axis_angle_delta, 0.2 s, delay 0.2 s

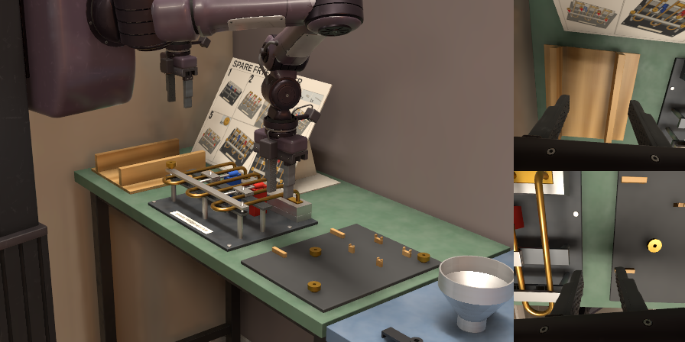R 400 -231 126, 1 1 -100, -5 -100 -1, 38. L 585 285 192, 0 0 -100, -17 -99 0, 70. Base. Camera -755 -1248 702, 69 65 -33, 68 -73 0

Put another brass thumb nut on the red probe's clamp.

right position: -0.2 -8.4 -0.8; rotation: -0.01 -0.01 1.00 23.5
left position: 0.0 0.0 0.0; rotation: -0.93 0.36 -0.08 0.1
base: 0.0 0.0 0.0
